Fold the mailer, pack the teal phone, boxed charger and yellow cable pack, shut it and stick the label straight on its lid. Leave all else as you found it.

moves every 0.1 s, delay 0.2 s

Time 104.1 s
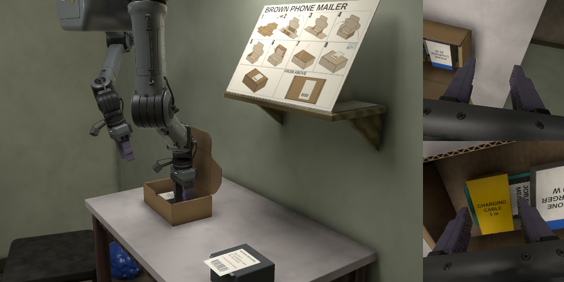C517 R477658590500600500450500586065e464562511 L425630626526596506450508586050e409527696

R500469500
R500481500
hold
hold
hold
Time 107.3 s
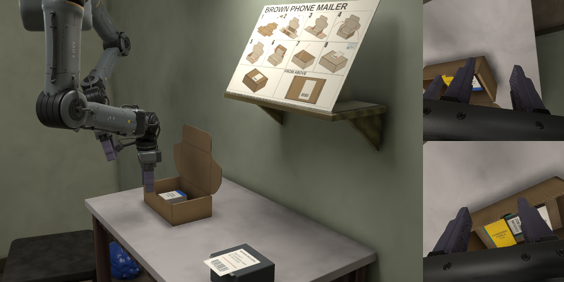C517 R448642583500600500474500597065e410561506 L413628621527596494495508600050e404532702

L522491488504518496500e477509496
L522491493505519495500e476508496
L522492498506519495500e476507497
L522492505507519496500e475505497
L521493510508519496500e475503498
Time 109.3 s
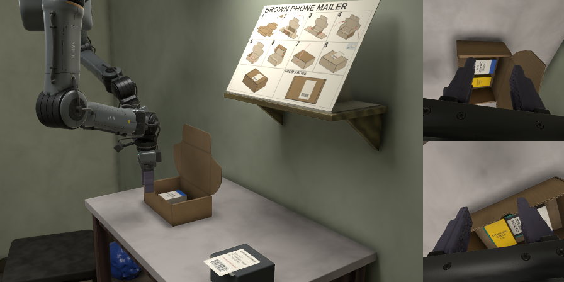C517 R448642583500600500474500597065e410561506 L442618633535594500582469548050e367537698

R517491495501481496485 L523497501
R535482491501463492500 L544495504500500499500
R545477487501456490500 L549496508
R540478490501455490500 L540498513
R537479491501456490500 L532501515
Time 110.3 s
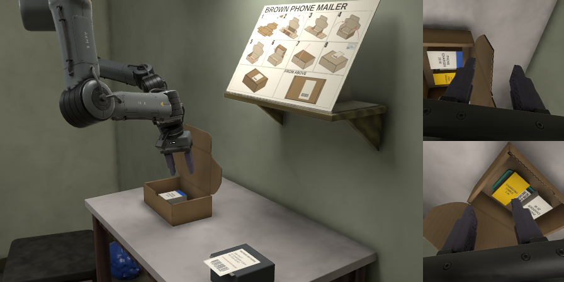C517 R480625575519597517402517511050e430556491 L468617640535593501582469548050e375549686

R535485497501466493500
R533490503501476495500
R531495510501487497500
R527500514
R516501511
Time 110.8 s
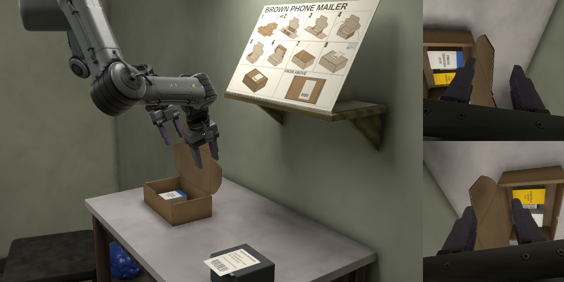C517 R499617573517594530417531453050e449547485 L468617640536593501582469548050e375549686

hold
R500501499
hold
R500502500 L500502500
R500511500 L500511500
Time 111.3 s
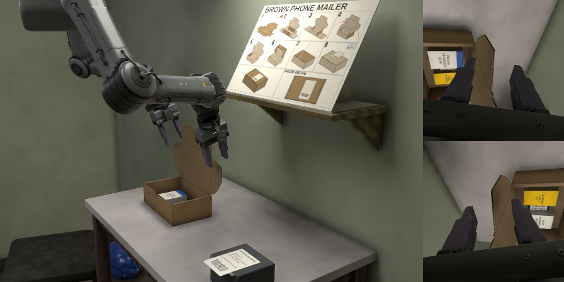C517 R505617577517594531418531452050e454547490 L467617640536593501582469548050e375549686

R499521499500500500460 L500521500499500500460
R497522498500500500460 L498522499500500500460
R495517497500500500460 L496517497500500500460
R491509495 L492508494500500500460
R488502493500500500460 L488502493500500500467
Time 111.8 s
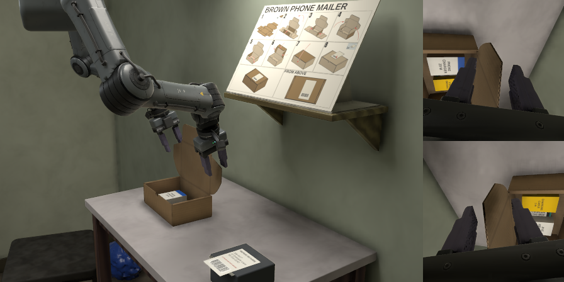C517 R504625576517594531418531452050e452548490 L467625640535594500582469548040e376548687

R486499492500500500467 L485500490
R486498492 L487499491
R491499495 L493498495
hold
hold
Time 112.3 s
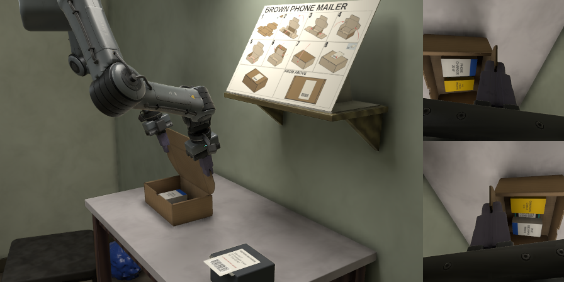C517 R498626573517594531418531452002e448547485 L461626636535594500582469548002e374547688

hold
hold
R496501500503512501500 L498501497497488498500
R491503499507524503500 L495502494493476496500
R488504499508528504500 L492503490492472495500
R489503500508528504500 L495502489492472495500
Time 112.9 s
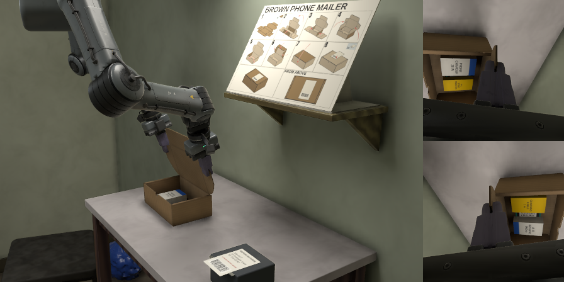C517 R497626572518593531414530458002e447548484 L460626636536593501578469554002e373547688

R489503501508528504500 L497502489492472495500
R489503502508528504500 L497502489492472495500
R488503504508528505500 L497502488492472495500
R489503504508528504500 L499501488492472495500
R489503505508527504500 L500501488492473495500
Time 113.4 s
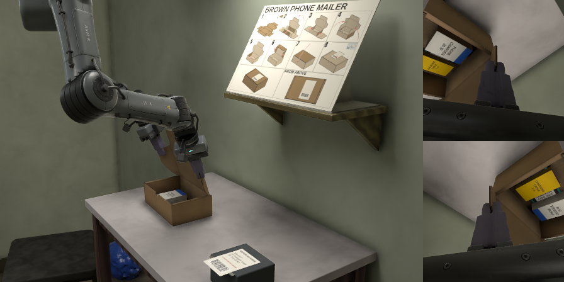C517 R492627571527591532404525512002e432551482 L457628631542590508536475590001e369550683

R490502506508527504500 L500501487492473495500
R490502507509528504500 L501501488492472494500
R490503507509528504500 L502502488492472494500
R491503507509527504500 L503502488492473494500e506511471
R492503508509526504500 L503501488492473493500
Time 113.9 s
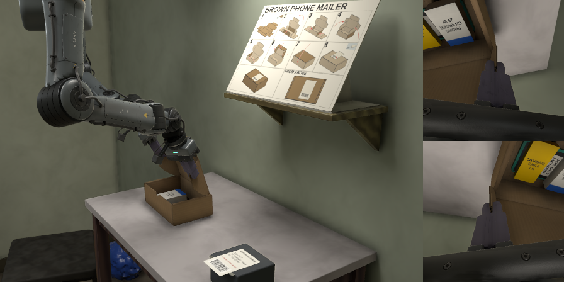C517 R487628574537588529423512562002e418555485 L456629626543588518483488598001e371556670

R492503506509524502500 L502502489494476492500
R491505504509520499500 L500504490496480491500
R492508500509511495500 L497507492501489489500
R492511497508503490500 L494509494505497488500
R492512495508500487500 L492511495508501487500
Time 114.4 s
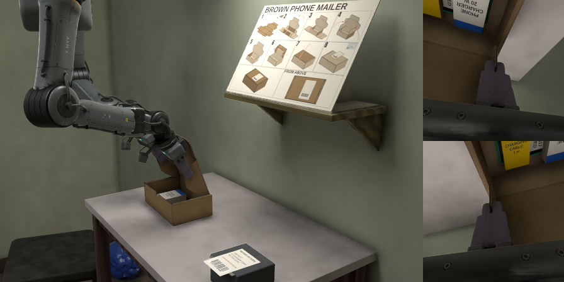C517 R482630577546585525459496591002e408557492 L457630620544585529440504580001e373561653

R493512495508499486500 L493511496509502487500
R494513495507499486500 L494511497509502487500e491500479
R495513496507499486500 L495512497509501487500e489499473
R494513496506499487500 L493512497509501488500e493499470
R495513496506499487500 L495512498509501488500e498499469
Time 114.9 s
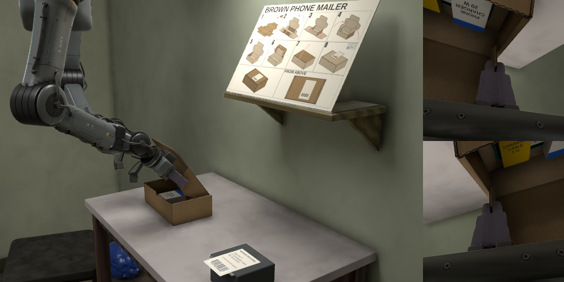C517 R479636575565568535459492591002e403555490 L454636618562568539441508580001e370561645

R496514497506499486500 L495512498510501488500e504498464
R496513497506498487500 L495511498509501489500e509497461
R497507498504499493500 L497506498505500493500
R499502500501500498500 L499502499502500498500
hold
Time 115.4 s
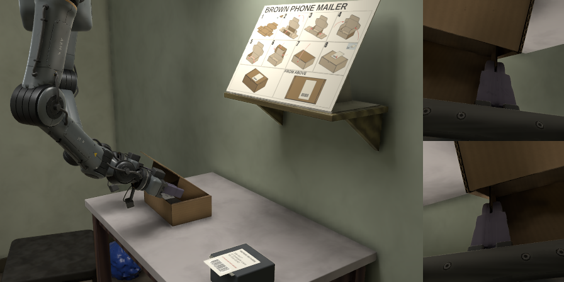C517 R476642573577547543454493589002e401557495 L451643617576547546445508583001e370561627

hold
R500500500501500500514
hold
hold
hold
L500499500
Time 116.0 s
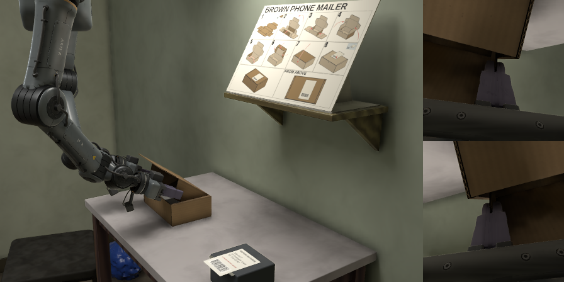C517 R476644573579543544454493589002e401557496 L450644616577543547445507583001e370560625

hold
R498500499
R490495495499499499500
R482490489498499499500
R481487484498499499500
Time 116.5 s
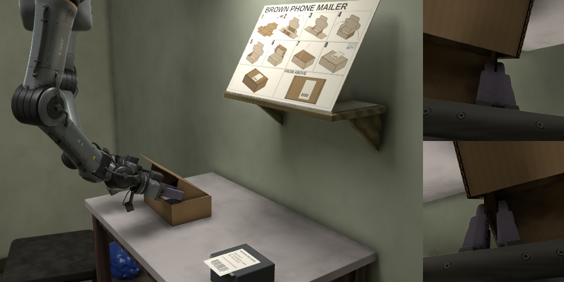C517 R476643573579542545454492588016e401557496 L450644616577543547445507583001e370560625

R486487481498499500500
R499487477497499502500
R510484474495499505500
R509473478491499512500
R501462484487499519500e514474457
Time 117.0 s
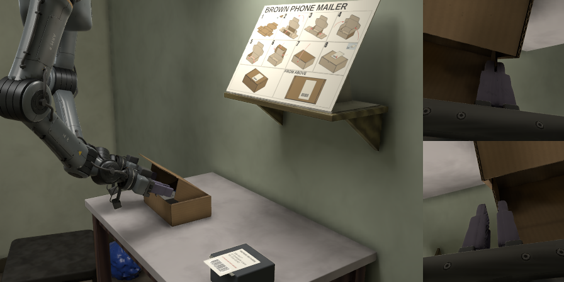C517 R468637564578545544452496588016e396552484 L450644616577543547445507583001e370560625

R497456488485499522500
R495457493485498522535
R488469509487499520500
R481483525489500517500
R476494539492500515500e502531540
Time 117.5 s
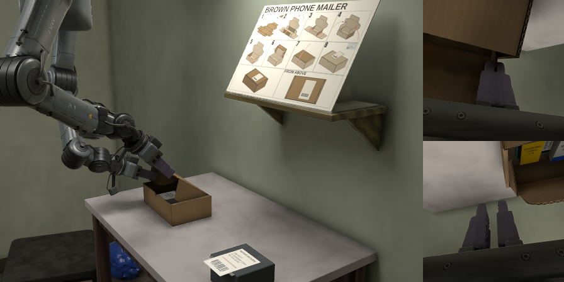C517 R469617555556576532451500587016e403540464 L450644616577543547445507583001e370560625

R475500545492500514500e515535550
R475501546492500514500e536534555
R474501545493500514500
R478505537493500511500
R483510529494500508500
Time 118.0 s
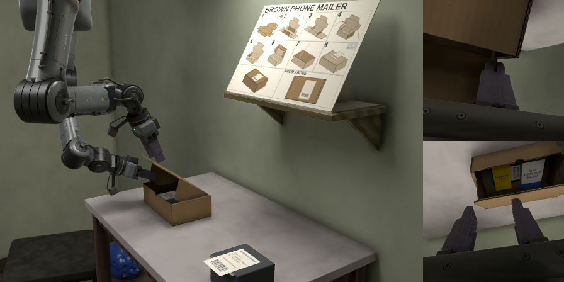C517 R457613575531594518450500587051e411554485 L450644616577543547445507583001e370560625

R487514522496500506500
R487514519497500505500 L500500500500500499514
R491511510498500503500
R496508503
R498507499 L500498498
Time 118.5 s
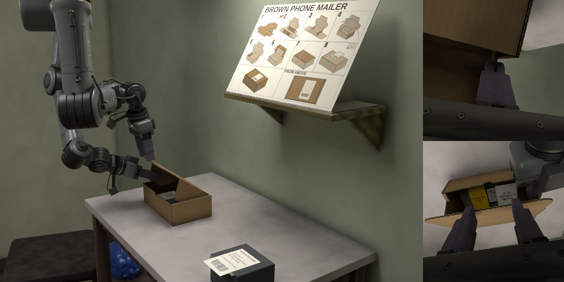C517 R447618590516598509450500587050e422561505 L450644616577543547445507583001e370560625

R498505499 L497498498
R498505499 L490494495501501500500
R497506498 L482490491502502501500e479495498
R495512496 L477487492e472493499
R493516496 L477487497501501502500e470493505
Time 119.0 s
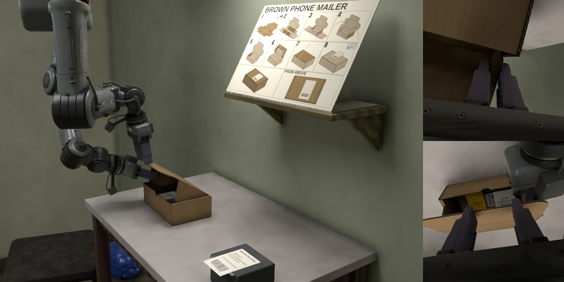C517 R446621591515598509450500587050e418561506 L449643616578542547446507584016e369560625

R493518496 L479489511501502503500e467493515
R494519496 L484491523498502504540e465492528
R494520496 L496495527486504507540e469492553
R495519496 L508498521474507511540e476489574
R496517498 L514497518469508513540e487485578
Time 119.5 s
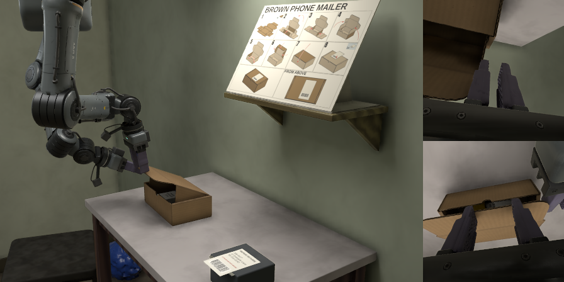C517 R442629589515598509450500587050e406561506 L438636618577546545448504585015e352556631

R496518498 L515497514469508513540
R496518498 L516497511471508514540
R497518498 L523499504476508515500
R498517498 L530501497482509516500
R499513497 L535504492485509516500
